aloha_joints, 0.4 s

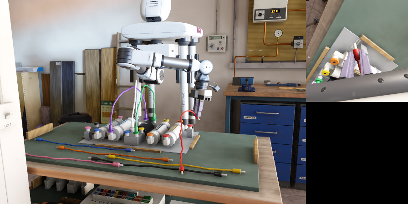R joints 7 108 -90 124 -78 90 -25, 490 300 123, 13 -12 -98, 63 77 -1, 13. Torso joints 671. Base. Camera 1785 527 429, -93 -32 -18, -32 95 -2
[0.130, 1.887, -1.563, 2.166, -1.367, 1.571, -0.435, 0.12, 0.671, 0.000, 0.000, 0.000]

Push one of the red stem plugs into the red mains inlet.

[-0.021, 1.964, -1.678, 2.101, -1.366, 1.717, -0.217, 0.00, 0.671, 0.000, 0.000, 0.000]
